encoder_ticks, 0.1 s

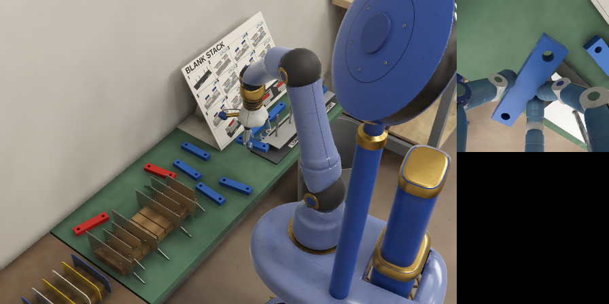R joints 14 14 -21 122 3 43 50, 365 -215 91, 0 -6 -100, 6 -100 6, 17, tips 0 -26 147, 7 8 143, -9 8 143. Torso joints 516. Base. Camera -226 1026 1379, 34 -63 -70, -88 -47 -1
2210,2207,1807,3436,2086,2541,2612,17,0,-26,147,7,8,143,-9,8,143,516,0,0,2048

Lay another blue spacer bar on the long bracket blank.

2230,2186,1818,3402,2073,2602,2509,2,0,-4,137,10,-7,140,-13,-5,141,516,0,0,2048
